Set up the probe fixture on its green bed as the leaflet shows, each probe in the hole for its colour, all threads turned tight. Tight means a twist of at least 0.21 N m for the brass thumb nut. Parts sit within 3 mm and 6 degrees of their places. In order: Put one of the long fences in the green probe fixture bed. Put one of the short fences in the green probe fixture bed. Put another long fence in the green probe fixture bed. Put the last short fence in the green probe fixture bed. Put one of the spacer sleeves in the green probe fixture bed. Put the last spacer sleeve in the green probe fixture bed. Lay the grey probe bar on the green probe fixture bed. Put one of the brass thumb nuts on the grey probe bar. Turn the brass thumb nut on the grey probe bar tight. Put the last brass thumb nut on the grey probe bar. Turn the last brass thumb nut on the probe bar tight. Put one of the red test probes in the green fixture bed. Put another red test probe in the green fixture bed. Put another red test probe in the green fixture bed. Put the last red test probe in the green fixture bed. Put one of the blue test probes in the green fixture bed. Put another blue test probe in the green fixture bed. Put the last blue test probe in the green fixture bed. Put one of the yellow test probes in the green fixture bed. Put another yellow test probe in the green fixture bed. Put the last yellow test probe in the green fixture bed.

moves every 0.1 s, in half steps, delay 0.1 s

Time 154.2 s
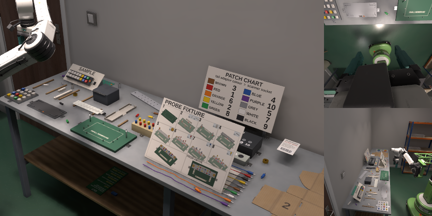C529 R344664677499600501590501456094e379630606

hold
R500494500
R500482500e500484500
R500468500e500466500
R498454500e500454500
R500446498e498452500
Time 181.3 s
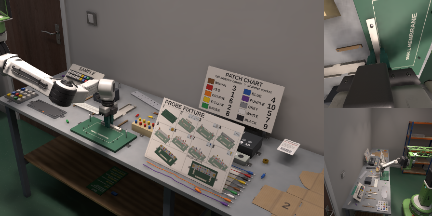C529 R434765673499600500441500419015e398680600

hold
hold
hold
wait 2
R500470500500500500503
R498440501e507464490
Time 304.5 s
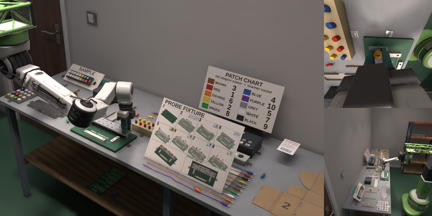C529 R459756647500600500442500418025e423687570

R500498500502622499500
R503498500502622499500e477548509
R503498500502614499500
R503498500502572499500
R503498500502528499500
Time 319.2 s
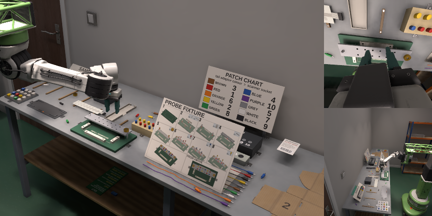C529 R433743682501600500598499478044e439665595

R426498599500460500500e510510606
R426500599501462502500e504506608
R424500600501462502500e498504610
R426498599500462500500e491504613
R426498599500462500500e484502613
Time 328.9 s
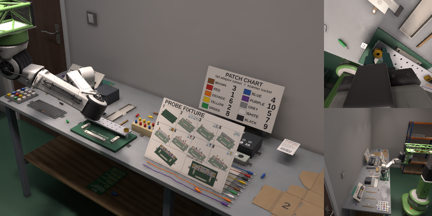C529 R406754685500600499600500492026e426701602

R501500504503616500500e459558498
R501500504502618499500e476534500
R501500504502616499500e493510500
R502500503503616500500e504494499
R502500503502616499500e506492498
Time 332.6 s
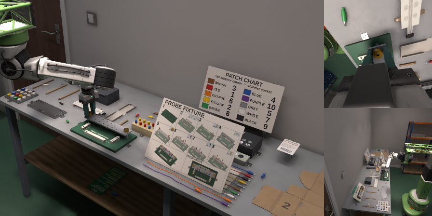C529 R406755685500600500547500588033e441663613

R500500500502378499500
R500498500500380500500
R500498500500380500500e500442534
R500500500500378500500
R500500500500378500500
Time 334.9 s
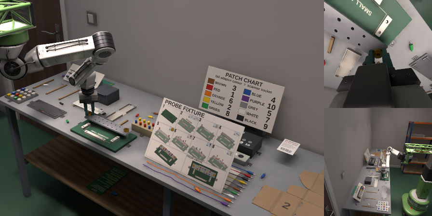C529 R407755685500600500400500498025e439640628

R500498500500618500500
R500498500500620500500
R498498501500620500500
R498498501500618500500
R498498501501618502500e500546470
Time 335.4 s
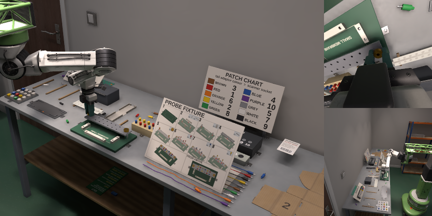C529 R407755685500600500460500592025e441654619

R498498501503618500500
R498498501500618500500
R497498502500618500500
R497498502502620499500
R498498504503620500500e490554475
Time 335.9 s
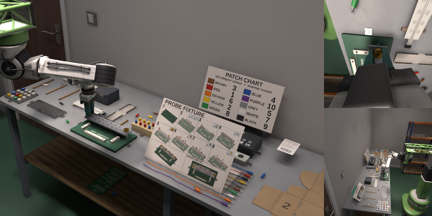C529 R407755685500600499554500584025e440668611

R498498504503618500500
R498498504503618500500
R498498504503618500500
R501498504503618500500e479558481
R501498504502620499500
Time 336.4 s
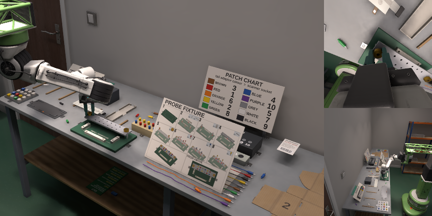C529 R406755685500600499600500492025e435683605

R501498504502620499500
R501498504502618499500e471562487
R501498504502618499500
R501498504502620499500
R502498503502620499500e459564495
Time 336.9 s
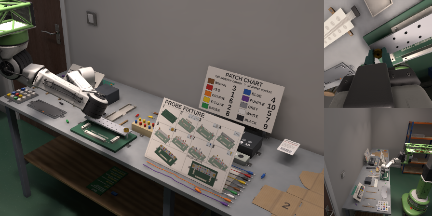C529 R406755685499600499540500408025e427700602

R502498503502618499500
R502498503502618499500e451562501
R502498503502612499500
R502498503502572499500
hold
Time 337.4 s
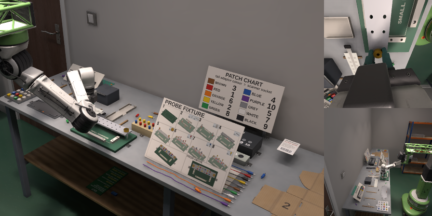C529 R406755685499600500442500418025e415715602

hold
hold
R503498500502500499510
R503498500502500499508
hold
hold
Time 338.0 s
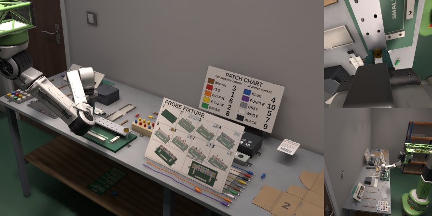C529 R406755685499600500438500422025e414716602

hold
R498500501
R498500501499472498500e520480500
R498500501499426498500
R500500500500392500500e552436497
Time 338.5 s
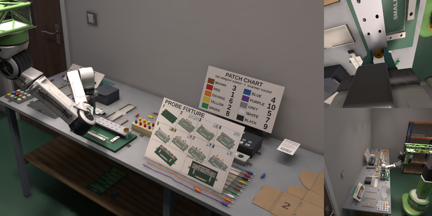C529 R407755685500600500458500409033e418712602

R500500500500380500500
R500498500500378500500
R497498500500378500500e543432508
R499498498500378500500
R502500499500378500500
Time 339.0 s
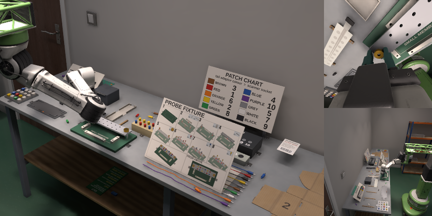C529 R406755685500600500554500416033e431694603

R500500500500380500500e532434516
R500500500499380498500
R500498500500378500500
R500498500500378500500
R499498498500378500500e518438524
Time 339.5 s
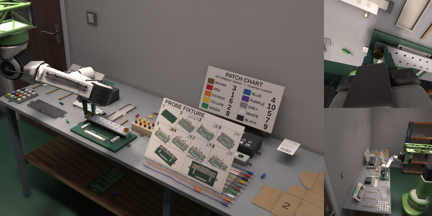C529 R407755685500600500599500510033e437677607

R497498500500380500500
R500498500500380500500
R500500500499378498500
R500500500499378498500e508442531
R500500500500378500500
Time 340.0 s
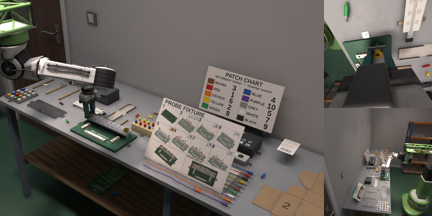C529 R406755685501600500535500594033e441662614

R500498500500378500500
R500498500500380500500e501446532
R500498500500380500500
R499500498500378500500
R499500498500378500500
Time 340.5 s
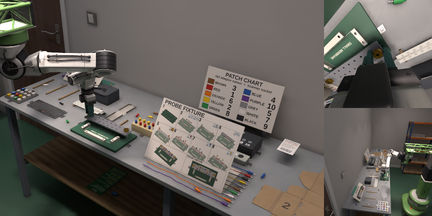C529 R407755685500600500432500574033e441648623

R500498500500378500500e491444539
R500498500500380500500
R500498500500380500500
R500500500500406500500
R500500500500452500500
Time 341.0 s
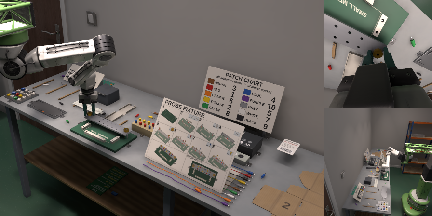C529 R406755685500600500403500474033e438636632

R500500500500486500500
hold
hold
R499498498500502500467
hold
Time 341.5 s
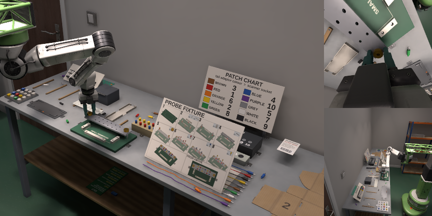C529 R406755685500600500407500463033e437635633

R500500500500500500500
hold
hold
hold
R500500500500526500500e507520483
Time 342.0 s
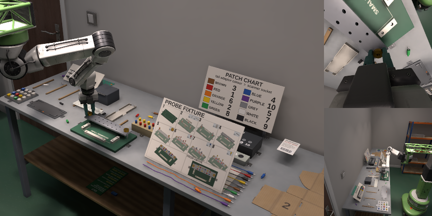C529 R406755685500600500407500463027e437635633

R500500500500574500500
R500500500500608500500
R500500500500620500500
R500500500500622500500
R498500501501622502500
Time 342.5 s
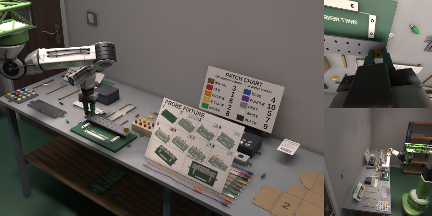C529 R407755685500600500413500549027e440647623

R498500501501622502500
R498500501500622500500e502548469
R498500501500620500500
R498500501501620502500
R498500501503622500500
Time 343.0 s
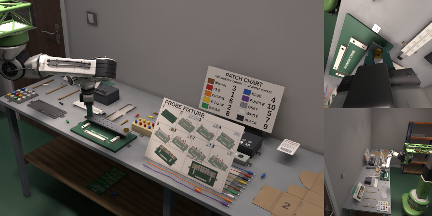C529 R407755685500600500505500600027e441661614

R498500501500622500500
R498500504501622502500e488556477
R498500504503622500500
R498500504503622500500
R500500503503622500500
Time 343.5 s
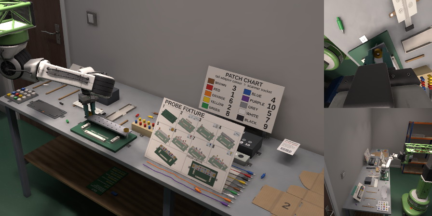C529 R407755685500600499592500540027e437677607

R500500503502620499500e479560481
R501500504502620499500
R501500504502622499500
R501500504502622499500e469564488
R501500504502622499500
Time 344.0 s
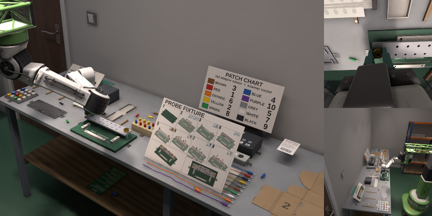C529 R406755685500600499577500436027e431694603

R501500504502622499500
R502500503502622499500e458566493
R502500503502622499500
R502500503502622499500e448566500
R502500503502622499500
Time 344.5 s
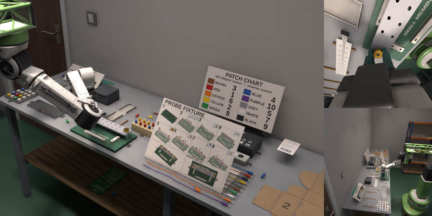C529 R406755685499600499477499403027e419711602

R502498503502596499500e455550506
R502498503502548499500
hold
hold
R503498500502500499510
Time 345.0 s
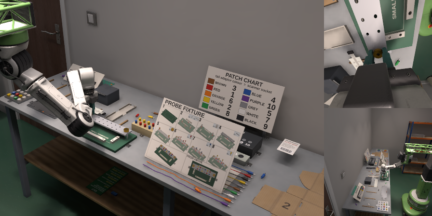C529 R406755685499600500438499422027e413718602

R503498500502500499506
hold
R501500502
R500500503500490500500
R498500501500450500500
R500500500500406497500e547448493
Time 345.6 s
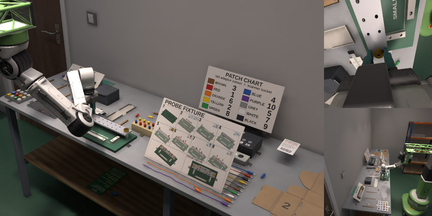C529 R406755685500600500450500414033e415716602

R500500500500382500500
R500498500500378500500e554430500
R500498500500380500500
R499498498500380500500e545430504
R499500498500378500500
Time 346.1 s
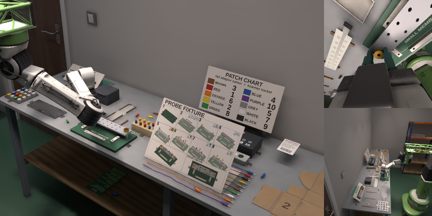C529 R406755685500600500543500410033e428698602

R500500500500378500500
R500500500500378500500
R500498500500380500500e530432518
R500498500500380500500
R499498498500378500500
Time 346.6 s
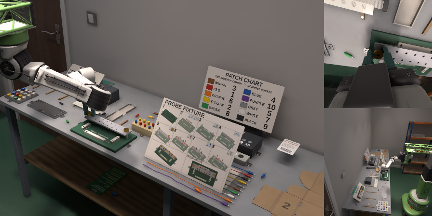C529 R407755685500600500600500498033e436681606

R499500498500378500500
R500500500499378498500e517438527
R500500500499380498500
R500498500500380500500
R500498500500378500500
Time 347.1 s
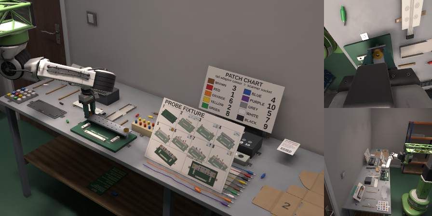C529 R407755685501600500546500589033e440666613

R500498500500378500500e505442531
R499498498500378500500
R500498500500380500500
R500500500500380500500
R500500500500378500500e495446538
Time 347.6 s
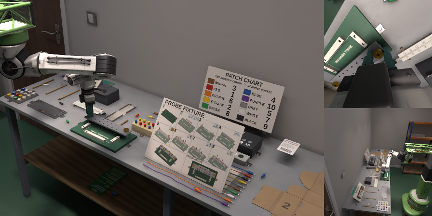C529 R406755685500600500441500581033e441651621

R499500498500378500500
R500498500500378500500
R500498500500380500500
R500498500500388500500
R500500500500428500500
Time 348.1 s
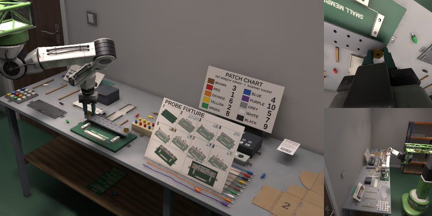C529 R406755685500600500401500484033e439638630

R500500500500472500500
hold
hold
R499498498500500500467
hold
hold
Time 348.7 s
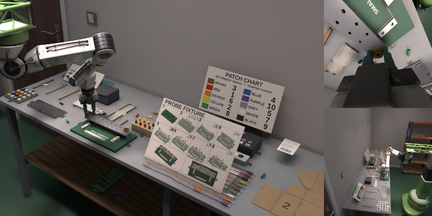C529 R406755685500600500407500463033e438637631

R500500500
hold
hold
R500500500500508500500
R500500500500550500500e511542467
